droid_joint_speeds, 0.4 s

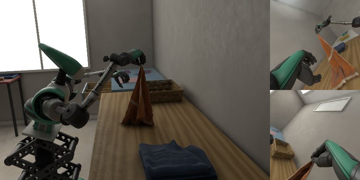R joints 106 57 -42 92 115 -53 -18, 602 -173 1197, 45 61 -65, 38 53 76, 0, tips 14 43 124, 21 49 125, 3 54 127, -12 47 121, -27 49 109. L joints 120 91 -88 120 155 -36 -59, 516 192 1003, 36 -61 -71, -35 62 -70, 43, tips 15 -18 124, 21 -76 125, 4 -76 125, -12 -77 122, -28 -79 109. Torso joints 102. Base. Camera 475 -1582 1393, 7 97 -24, 100 -8 -4

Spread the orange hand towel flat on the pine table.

[-0.17, 0.20, -0.01, 0.20, -0.06, 0.05, 0.05, 1.00, 0.000, 0.000, 0.000, 0.000, 0.000, 0.000, 0.000, 0.000, 0.000, 0.000, 0.000, 0.000, 0.000, 0.000, 0.000, 0.01, -0.24, 0.02, -0.26, -0.16, -0.28, 0.08, 0.64, 0.000, -0.011, 0.000, 0.000, 0.006, 0.000, 0.000, 0.003, 0.000, 0.000, 0.002, 0.000, 0.000, 0.002, 0.000, 0.000, 0.000, 0.000, 0.000]
